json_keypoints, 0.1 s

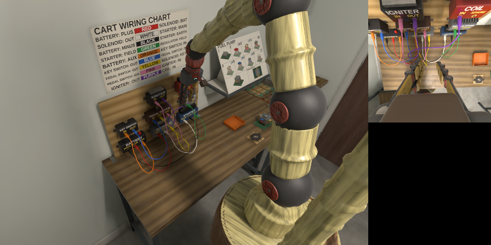R 572 -238 1241, 20 -5 -98, -20 -98 0, 37. Camera 45 434 1833, 47 -59 -65, -78 -63 1
{"arm": {"points": [547.5, -232.9, 1358.7, 577.3, -210.2, 1241.2, 565.7, -266.4, 1241.4]}}

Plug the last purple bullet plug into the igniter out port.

{"arm": {"points": [506.0, -247.3, 1355.4, 535.1, -223.2, 1237.6, 522.9, -282.4, 1237.9]}}
